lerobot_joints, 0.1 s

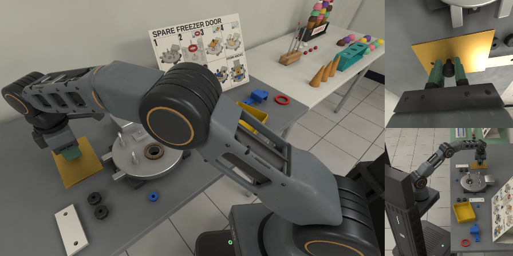R joints 25 51 56 0 73 -58, 601 -256 93, 0 0 -100, -55 84 0, 23. Torso joints 456. Base. Camera 311 108 529, -8 -70 -71, -100 9 2
{"j1.pos": 25.3, "j2.pos": 51.3, "j3.pos": 56.1, "j4.pos": -0.1, "j5.pos": 72.7, "j6.pos": -58.4, "grip.pos": 25, "t1.pos": 455.9, "forward.pos": 0.0, "left.pos": 0.0, "turn_left.pos": 0.0}

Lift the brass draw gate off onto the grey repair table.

{"j1.pos": 24.3, "j2.pos": 56.7, "j3.pos": 52.9, "j4.pos": 0.1, "j5.pos": 70.3, "j6.pos": -57.5, "grip.pos": 0, "t1.pos": 456.2, "forward.pos": 0.1, "left.pos": 0.0, "turn_left.pos": 0.0}
